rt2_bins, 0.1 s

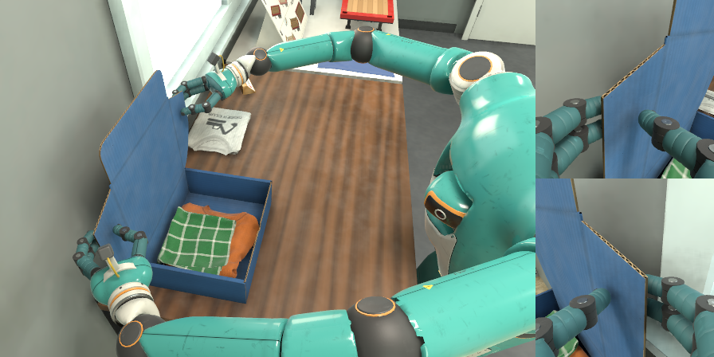R 731 -209 255, 72 67 -18, 68 -74 0, 24, tips 0 -21 145, 12 20 146, -12 21 147. L 770 183 257, 57 -80 -17, -82 -58 1, 24, tips 0 21 145, 12 -21 146, -12 -20 146. Base. Camera 465 564 825, 5 -69 -72, -100 -8 1

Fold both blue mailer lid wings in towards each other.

0 127 128 128 128 128 128 222 128 129 128 128 127 128 128 127 128 127 128 128 128 128 128 220 128 127 128 128 129 128 128 129 128 128 128 128
